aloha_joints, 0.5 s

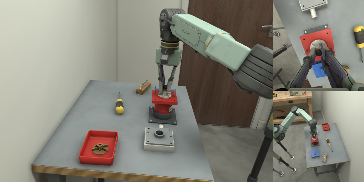R joints -43 107 73 113 68 98 -140, 626 -124 134, 0 0 -100, 91 -42 0, 13. Torso joints 584. Base. Camera 820 630 473, -10 -90 -43, -100 9 4
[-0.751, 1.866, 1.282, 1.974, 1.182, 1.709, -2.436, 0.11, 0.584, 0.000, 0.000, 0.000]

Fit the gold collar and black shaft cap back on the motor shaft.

[-0.739, 1.866, 1.294, 1.965, 1.189, 1.705, -2.437, 0.00, 0.584, 0.000, 0.000, 0.000]
